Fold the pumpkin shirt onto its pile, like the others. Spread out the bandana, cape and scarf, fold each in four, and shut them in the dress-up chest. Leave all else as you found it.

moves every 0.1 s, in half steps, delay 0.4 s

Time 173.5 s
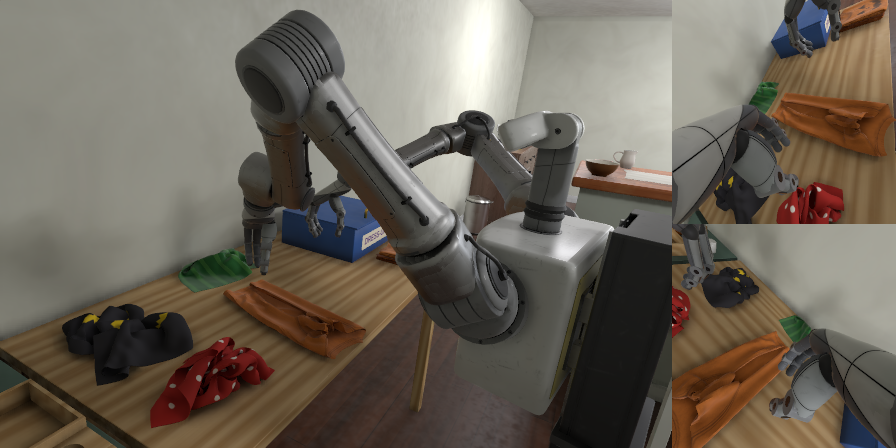C518 R498595534513599495407514534045t514520634i525581636m506581635r489582632e597525565 L464597478504599486526486404044t514480634i525419636m506420635r488418631e485494389

R545542469501496504500t500499500i501500500m500499500 L559538517507494501500e434580499
R542546469503496506500i500502500 L558542515507492501500e435582509
R541548470503496506500 L555544515507492501500e445574524
R538550473500498506500 L551546514507494501500e456562536
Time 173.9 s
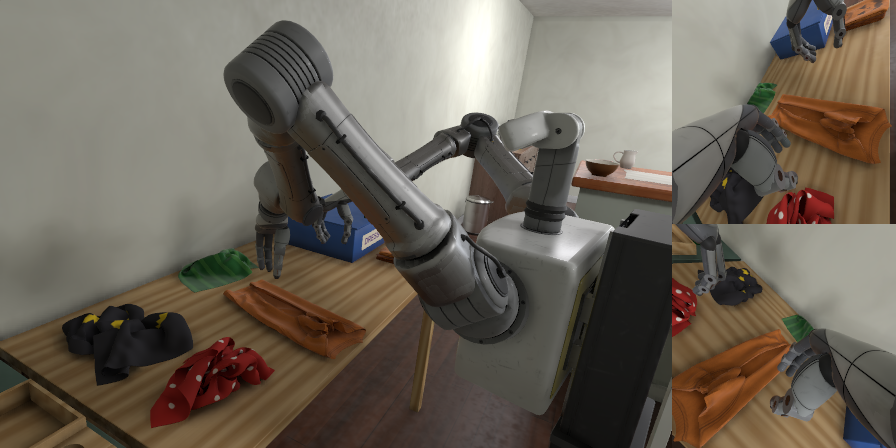C518 R505599531510599496406511533039t514524634i524578635m506579635r489580632e601527567 L472601481503599488529488405039t514476634i525421636m506421635r488420631e480499388

R531552474500498506500 L550548512507494501500e466554543
R525554477501496504500 L544550513507494501500e471554547
R520554480501496504500 L538552510507494501500e480540554
R515554482501496504500e487542510 L531554508507492501500e488530561
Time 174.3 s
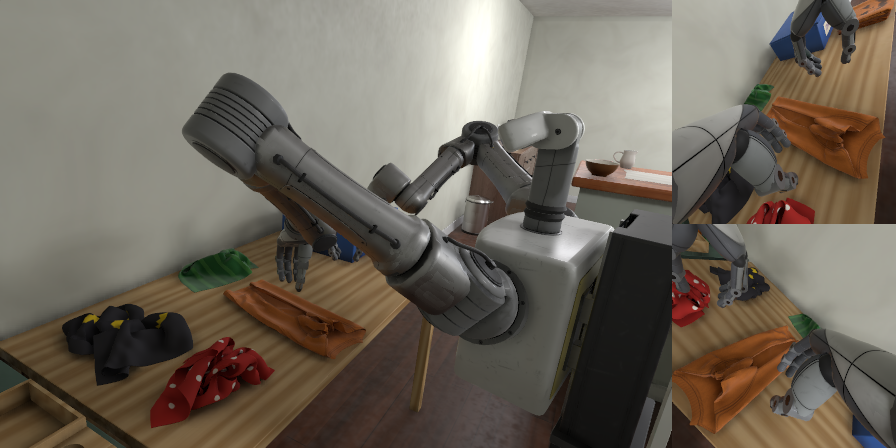C518 R513609525506600499405506530039t514523634i525578635m506578635r489580632e604533571 L484610485502600492534492406040t514477634i525421636m506421635r489421631e467514390

R510556484501496504500e480534506 L528554506506494500500e489534557
R504560484501498504500e475540503 L524558504506496500500e485548550
R501562484e473552504 L521560504e483560545
R497560483500500503500e473556504 L517560503
